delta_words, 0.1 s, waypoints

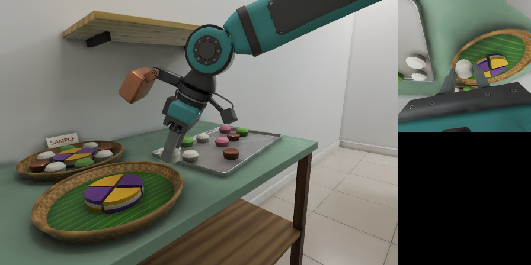R -70 163 462, -42 90 11, -23 1 -97, 39. Camera 241, -1 25 97, 100 4 0

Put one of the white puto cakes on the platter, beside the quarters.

R left 11 down 7 near 33 tipaway 0 close 1
